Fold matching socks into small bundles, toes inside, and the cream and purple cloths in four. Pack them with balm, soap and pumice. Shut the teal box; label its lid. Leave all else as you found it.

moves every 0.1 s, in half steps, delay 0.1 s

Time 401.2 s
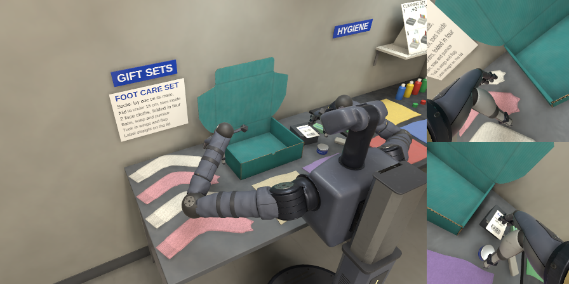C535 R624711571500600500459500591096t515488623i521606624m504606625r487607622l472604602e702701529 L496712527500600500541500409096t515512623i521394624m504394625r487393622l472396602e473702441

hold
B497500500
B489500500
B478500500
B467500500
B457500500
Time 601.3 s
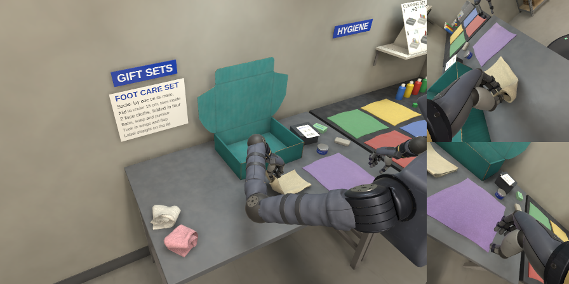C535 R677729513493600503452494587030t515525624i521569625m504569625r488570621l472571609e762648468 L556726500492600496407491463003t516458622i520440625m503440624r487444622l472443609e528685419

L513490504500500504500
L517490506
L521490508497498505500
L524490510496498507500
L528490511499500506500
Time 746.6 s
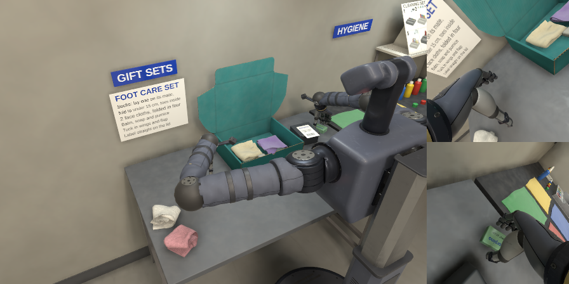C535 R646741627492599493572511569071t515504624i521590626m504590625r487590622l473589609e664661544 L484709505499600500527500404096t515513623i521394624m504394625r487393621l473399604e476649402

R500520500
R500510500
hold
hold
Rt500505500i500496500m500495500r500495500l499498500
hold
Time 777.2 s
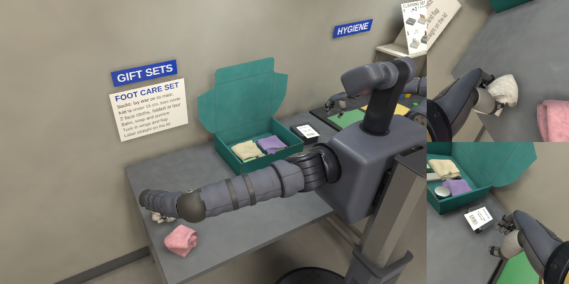C535 R647699586500600500430500571040t515519624i521574625m504574625r488575622l472577609e722635516 L438746469500600497491497400020t515469624i521434625m504435625r487438622l472437609e477656398

L500484500
L500472500
L502462501502502501500
L503456504
L504456502
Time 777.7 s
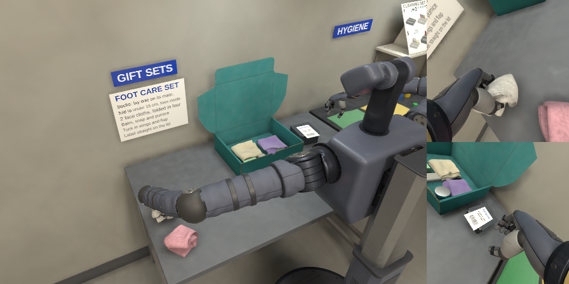C535 R647699586500600500430500571040t515519624i521574625m504574625r488575622l472577609e722635516 L438740469500600497490497401020t515470624i521434626m504435625r487439622l472437609e477653395

L505458504500498500500
L505460507500496500500
L510462512500496500500
L514464513500496500500
L518464518501496498500
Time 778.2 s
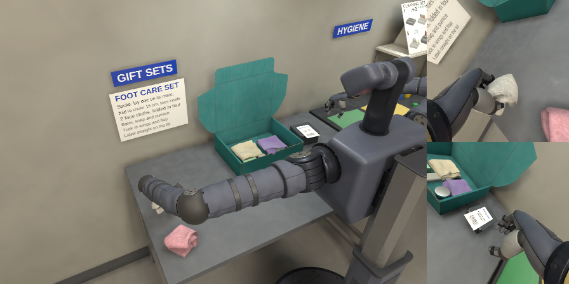C535 R647699586500600500430500571040t515519624i521574625m504574625r488575622l472577609e722635516 L440729471499600498492498400020t515470624i521434626m504435625r487439622l472437609e478649391

L520464523501496498500
L523466527
L526468528500496500500
L529470532
L529472532502496501500
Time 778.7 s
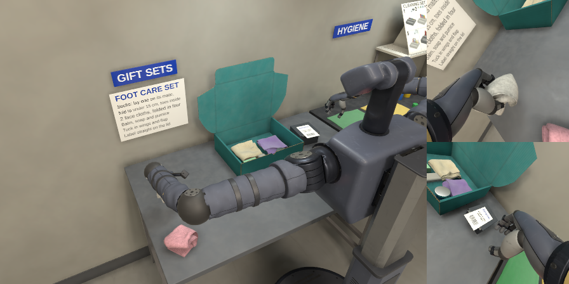C535 R647699586500600500430500571040t515519624i521574625m504574625r488575622l472577609e722635516 L446719478500600498495498400020t515470624i521434626m504435625r487439622l472437609e479647389

L529476532
L524480528500498500500
L518486522
L513492515501498498500
L507496508
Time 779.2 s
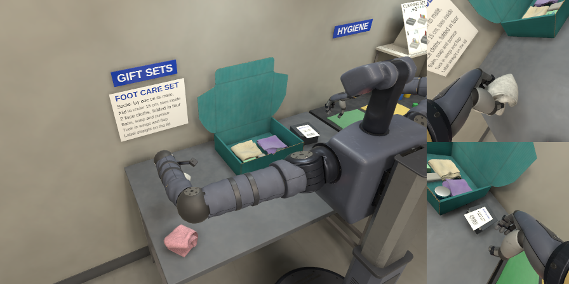C535 R647699586500600500430500571040t515519624i521574625m504574625r488575622l472577609e722635516 L452714485500600498498498400020t515470624i521434626m504435625r487439622l472437609e478648391

hold
hold
L505498504
L509498509
L512498512499498502500
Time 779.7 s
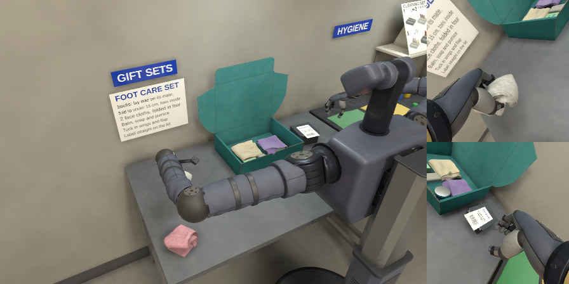C535 R647699586500600500430500571040t515519624i521574625m504574625r488575622l472577609e722635516 L453713487500600499499499400020t515470624i521434626m504435625r487439622l472437609e478648391

L513496515
L517494520500498500500
L521494521
L523494525500498500500
L524494528500496500500
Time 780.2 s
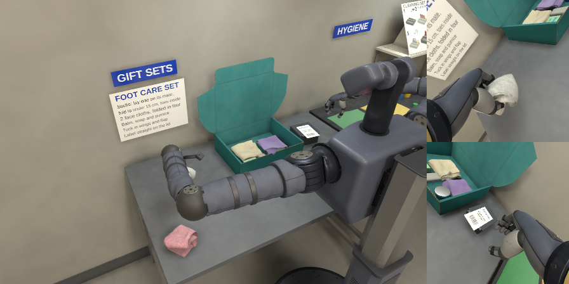C535 R647699586500600500430500571040t515519624i521574625m504574625r488575622l472577609e722635516 L458712492500600498500498400020t515470624i521434626m504435625r487439622l472437609e477649394

L527494531500496500500
L532494535500496500500
L535492537500496500500
L536492540500496500500e493500532
L536492540500496500500
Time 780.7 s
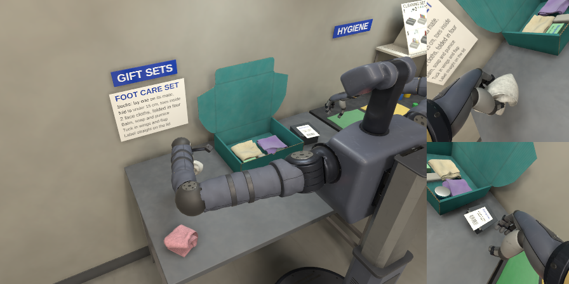C535 R647699586500600500430500571040t515519624i521574625m504574625r488575622l472577609e722635516 L465710500500600498504498400020t515470624i521434626m504435625r487439622l472437609e476650400

L540492542502496501500
L540494542502494501500
L537496543500494500500
L537496543500496500500
L537496543500496500500
